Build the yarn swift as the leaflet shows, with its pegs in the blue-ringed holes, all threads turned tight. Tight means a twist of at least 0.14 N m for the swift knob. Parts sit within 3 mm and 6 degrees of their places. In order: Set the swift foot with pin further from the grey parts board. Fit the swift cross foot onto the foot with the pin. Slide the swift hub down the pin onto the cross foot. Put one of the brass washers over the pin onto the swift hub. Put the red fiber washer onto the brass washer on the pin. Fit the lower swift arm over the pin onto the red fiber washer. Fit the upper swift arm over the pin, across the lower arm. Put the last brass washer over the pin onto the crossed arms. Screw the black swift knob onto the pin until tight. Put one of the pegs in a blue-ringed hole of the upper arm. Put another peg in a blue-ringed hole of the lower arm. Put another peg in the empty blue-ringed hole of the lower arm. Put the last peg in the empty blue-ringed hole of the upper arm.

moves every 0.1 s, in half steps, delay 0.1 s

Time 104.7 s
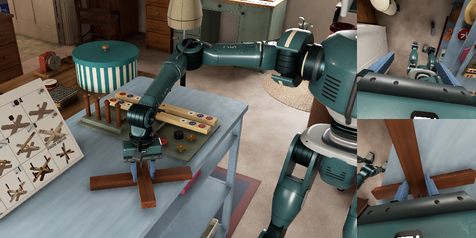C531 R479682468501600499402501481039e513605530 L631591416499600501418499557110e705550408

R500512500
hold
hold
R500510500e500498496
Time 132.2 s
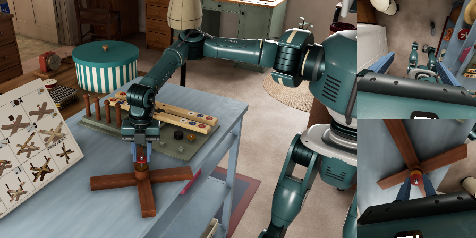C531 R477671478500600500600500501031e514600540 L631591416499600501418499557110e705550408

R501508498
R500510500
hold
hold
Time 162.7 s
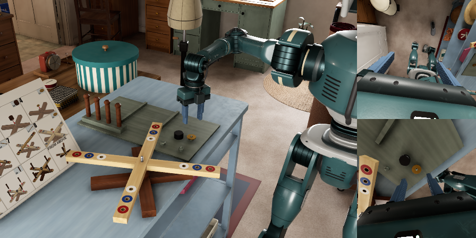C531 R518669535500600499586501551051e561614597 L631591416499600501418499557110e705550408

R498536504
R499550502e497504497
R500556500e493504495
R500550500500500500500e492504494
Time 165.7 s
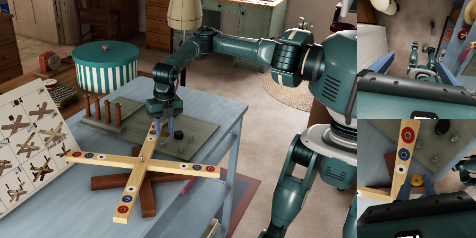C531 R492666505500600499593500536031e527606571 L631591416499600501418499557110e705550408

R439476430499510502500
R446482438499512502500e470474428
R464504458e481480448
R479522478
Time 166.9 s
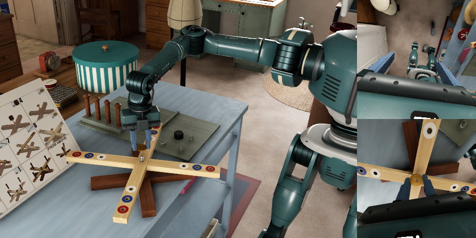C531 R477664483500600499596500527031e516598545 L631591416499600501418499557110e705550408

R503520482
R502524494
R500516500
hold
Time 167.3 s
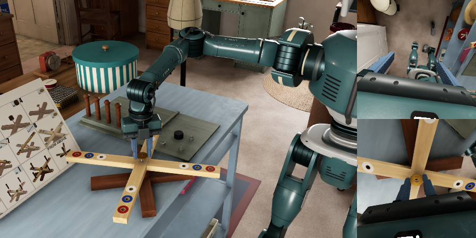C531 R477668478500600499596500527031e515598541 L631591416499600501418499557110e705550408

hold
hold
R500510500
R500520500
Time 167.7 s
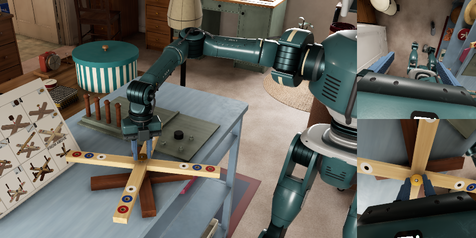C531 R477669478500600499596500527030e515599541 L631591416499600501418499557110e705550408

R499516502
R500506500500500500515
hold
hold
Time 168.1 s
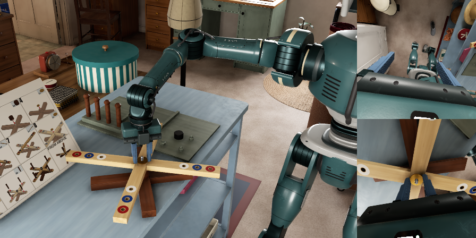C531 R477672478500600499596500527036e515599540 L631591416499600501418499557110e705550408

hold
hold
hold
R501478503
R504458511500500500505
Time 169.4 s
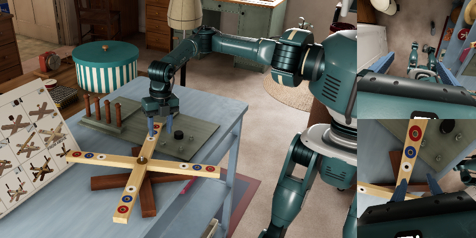C531 R491665508500600499592501539050e527605571 L631591416499600501418499557110e705550408

R544508589501488498500
R543506593503488499500
R541506587501490498500e580528556
R539508582500490500500e580524548
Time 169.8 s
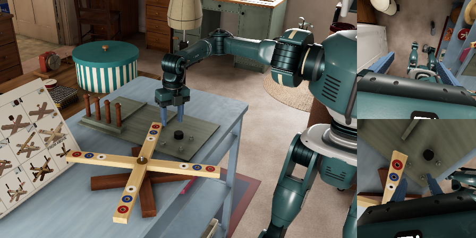C531 R501666528500600499588500547050e543613586 L631591416499600501418499557110e705550408

R529514558500492500500e557516529
R517518536
R506514516
hold
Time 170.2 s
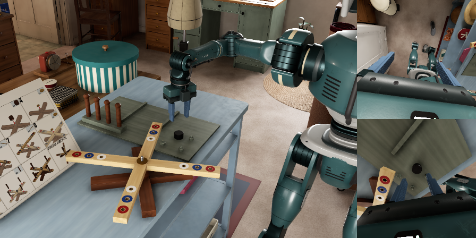C531 R507670539500600499586500550050e557617594 L631591416499600501418499557110e705550408

hold
R500500500
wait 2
R500516500
R500536500500498500500
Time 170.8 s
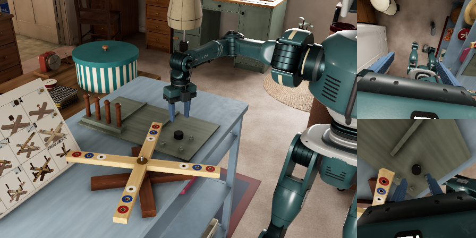C531 R507670540500600499586500550050e557617594 L631591416499600501418499557110e705550408

R500550500e500502500
R500556500e497508497
R500550500e497508497
R501540498
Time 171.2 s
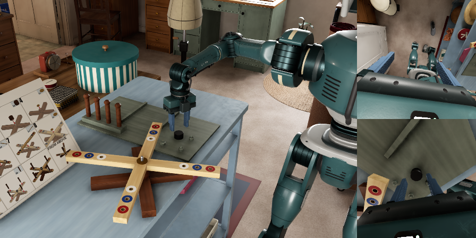C531 R507681540501600499586500551050e557617594 L631591416499600501418499557110e705550408

R500532500
R502526501
R502514501
R500506500
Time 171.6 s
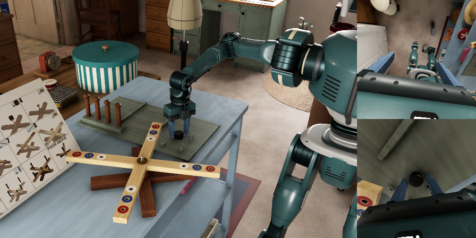C531 R507688539501600499586500551050e556618594 L631591416499600501418499557110e705550408

hold
R500500500502500501460
R500498500500500500460
R500498500500500500460
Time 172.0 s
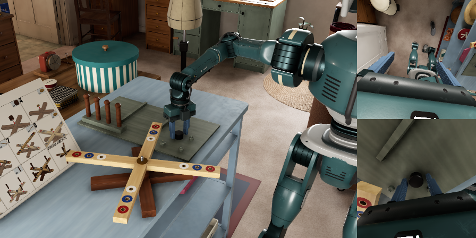C531 R507688539500600500586500551043e556617594 L631591416499600501418499557110e705550408

R500500500500500500461
hold
hold
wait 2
R500476500
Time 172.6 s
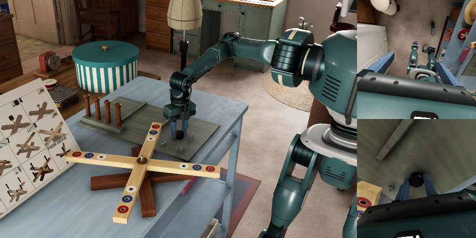C531 R507688539500600499586500551034e556617594 L631591416499600501418499557110e705550408

R497448497e506502502
R491424485e493498497
R481416468500496500500e468492484
R468430447500472500500e443482471
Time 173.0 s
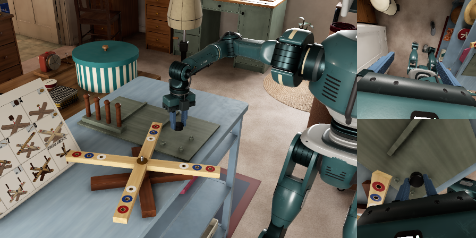C531 R505675537500600499586500551034e556617594 L631591416499600501418499557110e705550408

R456452426500446500500e420476452
R448470414500438500500e414474441
R444478408500442500500
R444482408500444500500
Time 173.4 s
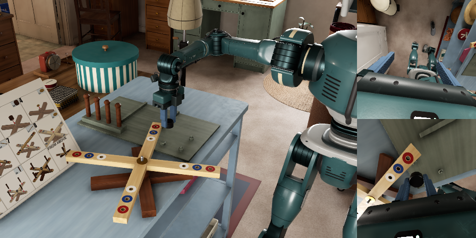C531 R496666521501600499561500580034e540612584 L631591416499600501418499557110e705550408

R443482406499444502500
R443482406499444502500
R444482408499444502500
R443480406499444502500
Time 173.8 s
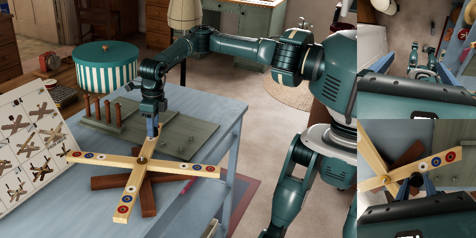C531 R483662501501600500522500597034e524603566 L631591416499600501418499557110e705550408

R446482409499446502500
R451486418499446502500e472472407
R460492432500452500500
R472508455500470500500
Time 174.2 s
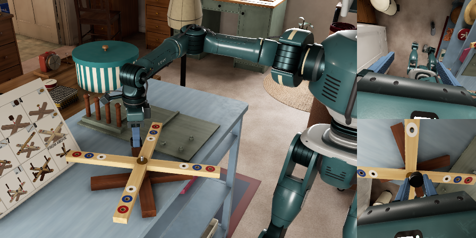C531 R472658482501600500481501598034e515597544 L631591416499600501418499557110e705550408

R484528476
R493522491
hold
hold
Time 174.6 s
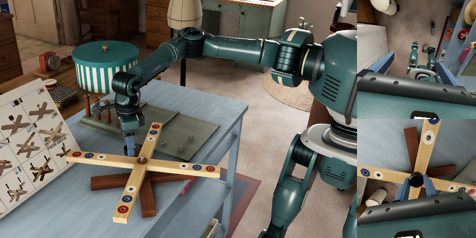C531 R468662477501600500473501596034e514597535 L631591416499600501418499557110e705550408

hold
hold
R516502503
R534504506
R540504509
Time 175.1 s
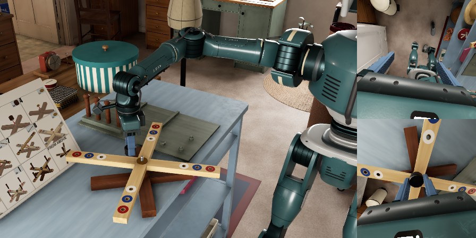C531 R470662477501600500473501596034e514597536 L631591416499600501418499557110e705550408

R536508507
R521516502
R508524501
R502526501
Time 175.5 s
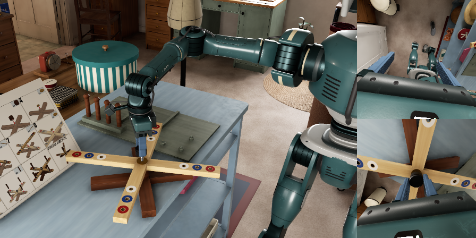C531 R477664478500600499473501596034e515598541 L631591416499600501418499557110e705550408

R500522500
R500514500
hold
hold
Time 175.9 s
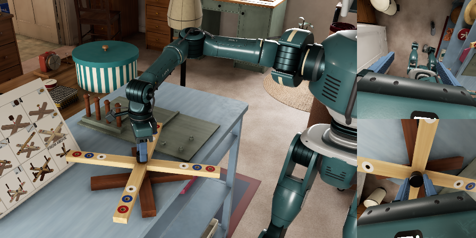C531 R477668478501600500473500596034e515599541 L631591416499600501418499557110e705550408

R500504500500544500500
R499504502500590500500
R499504502500608500500e499496497
R499504502500608500500
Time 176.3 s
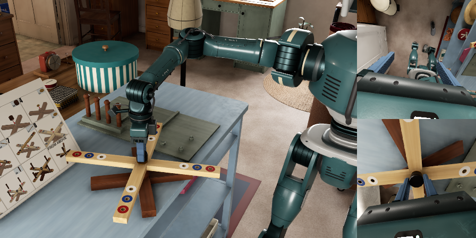C531 R477668478501600500515500599034e515599541 L631591416499600501418499557110e705550408

R499504502500606500500
R499504502501608498500
R499504502501610498500
R499504502500610500500e499496497
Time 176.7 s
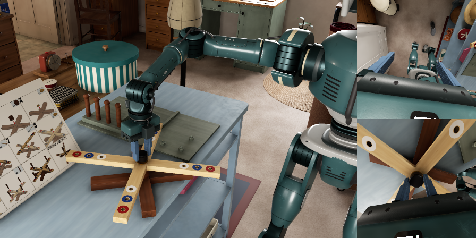C531 R477668478500600499582500558034e515598541 L631591416499600501418499557110e705550408

R499504502501608498500
R499504502501608498500
R499504502501608498500
R499504502501608498500e500492496
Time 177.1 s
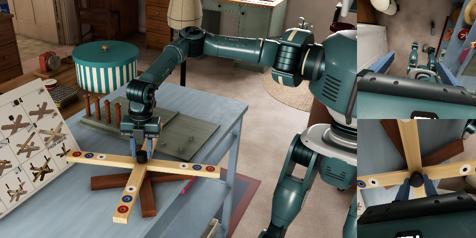C531 R477668478500600499598500481034e515598541 L631591416499600501418499557110e705550408

R499504502501608498500
R499504502501610498500
R499504502501608498500
R499504502501606498500
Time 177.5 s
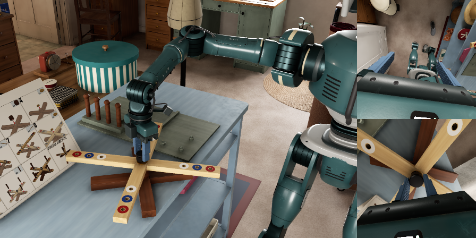C531 R477668478500600500554500416034e515597540 L631591416499600501418499557110e705550408

R500504500501608498500
R500502500500610500500
R500502500500610500500e502492501
R499502502500608500500
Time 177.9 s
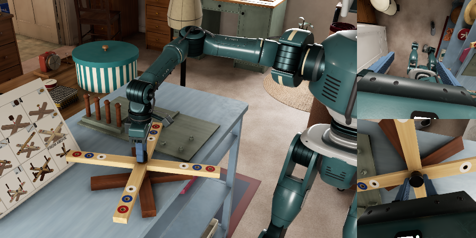C531 R477668478500600500477500403034e515597540 L631591416499600501418499557110e705550408

R500502500500608500500
R500502500500606500500
R500502500500606500500
R500502500500608500500
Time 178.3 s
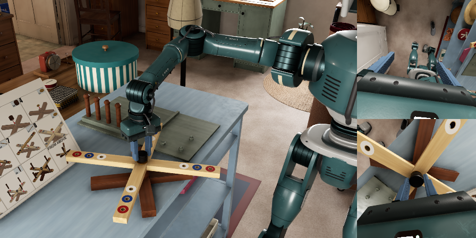C531 R477668478500600500414500449034e515596540 L631591416499600501418499557110e705550408

R500502500500608500500e502492501
R499502502500600500500
R500502500500560500500
R500502500500520500500
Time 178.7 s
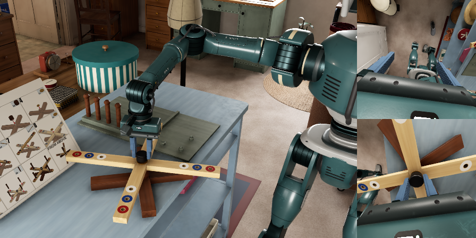C531 R477668478501600500402501521034e515596540 L631591416499600501418499557110e705550408

R500502500500504500500
hold
hold
R499502502500500500510
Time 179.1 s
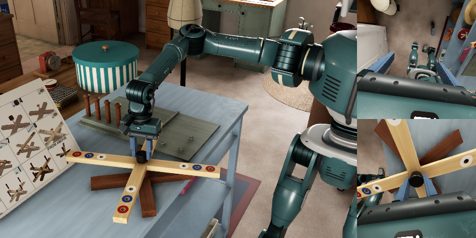C531 R477668478501600500403501525034e515596540 L631591416499600501418499557110e705550408

hold
hold
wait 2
R501498498
R501498498500492500500
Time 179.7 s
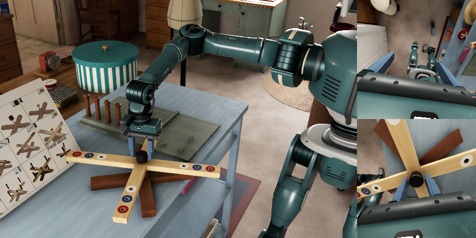C531 R477668478501600500403501525044e515596540 L631591416499600501418499557110e705550408

R501498498500452500500
R500500500500412500500
R499500502500394500500
R500500500498390499500
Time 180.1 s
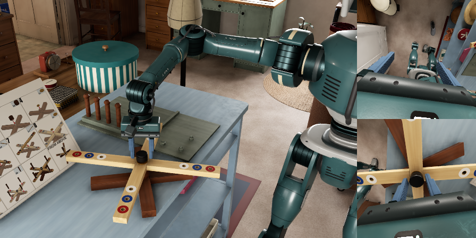C531 R477668478501600500400501491044e515596540 L631591416499600501418499557110e705550408

R500500500500390500500e500500500
R500500500500390500500
R501500498500388500500
R500500500500388500500e500500500
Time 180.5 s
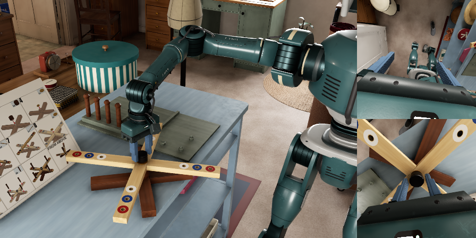C531 R477668478501600500439500421044e515597540 L631591416499600501418499557110e705550408

R500500500500388500500
R500500500498390499500
R500500500500390500500
R499500502499390502500e500496500
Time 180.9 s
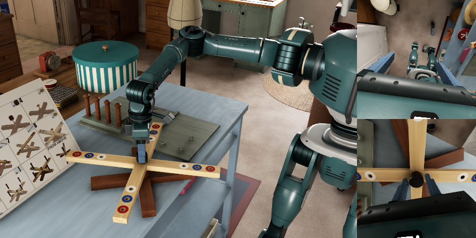C531 R477668478501600500518500402044e515597540 L631591416499600501418499557110e705549408

R500500500498390499500
R500500500500390500500
R500500500500390500500
R500500500500388500500
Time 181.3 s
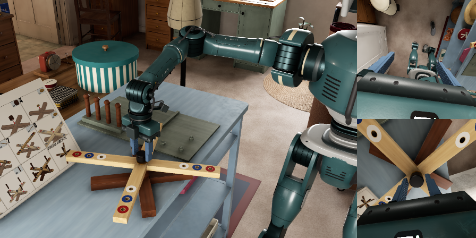C531 R477668478501600500585500447044e515597540 L631591416499600501418499557110e705550408

R500500500500390500500
R500500500500390500500e499498497
R500502500500390500500
R501500498498390499500
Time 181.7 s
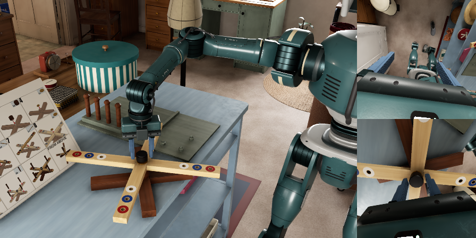C531 R477668478500600500596499527044e515598540 L631591416499600501418499557110e705550408

R500500500498390499500
R499500502500390500500
R500500500500388500500e502496501
R500500500500388500500
